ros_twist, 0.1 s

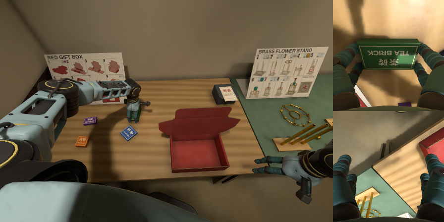R 338 -292 961, 0 1 -100, 20 98 1, 112, tips 19 -66 131, 19 66 131, -19 66 131, -19 -66 131. L 505 368 776, -3 12 -99, -96 -26 0, 87, tips 19 51 131, 19 -52 131, -19 -52 131, -19 52 131. Base. Head 20 54. Camera 122 25 1472, 55 20 -81, 34 -94 0

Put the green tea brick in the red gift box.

right_twist: {linear: {x: 0.000, y: 0.000, z: 0.000}, angular: {x: 0.00, y: 0.00, z: 0.00}}
right_gripper: {position: 0.112}
right_thumb: {thumb_x: 0.000, thumb_y: 0.000, thumb_z: 0.000}
right_index: {index_x: 0.000, index_y: 0.000, index_z: 0.000}
right_middle: {middle_x: 0.000, middle_y: 0.000, middle_z: 0.000}
right_ring: {ring_x: 0.000, ring_y: 0.000, ring_z: 0.000}
left_twist: {linear: {x: 0.000, y: 0.000, z: 0.000}, angular: {x: 0.00, y: 0.00, z: 0.00}}
left_gripper: {position: 0.070}
left_thumb: {thumb_x: 0.000, thumb_y: 0.000, thumb_z: 0.000}
left_index: {index_x: 0.000, index_y: 0.012, index_z: 0.000}
left_middle: {middle_x: 0.000, middle_y: 0.000, middle_z: 0.000}
left_ring: {ring_x: 0.000, ring_y: 0.000, ring_z: 0.000}
cmd_vel: {linear: {x: 0.000, y: 0.000}, angular: {z: 0.00}}
head: {pan: 0.00, tilt: 0.00}
